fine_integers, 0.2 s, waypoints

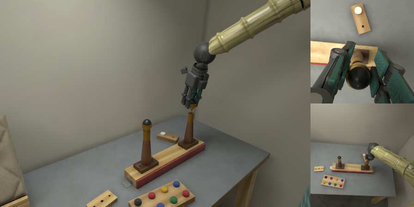R 698 -377 257, 25 -6 -97, -24 -97 0, 34. Camera 187 347 581, 66 -65 -36, -69 -72 3
69802,-37662,25662,30596,-3666,4025,3436

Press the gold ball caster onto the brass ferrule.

69788,-37613,24927,30589,-3660,4046,21
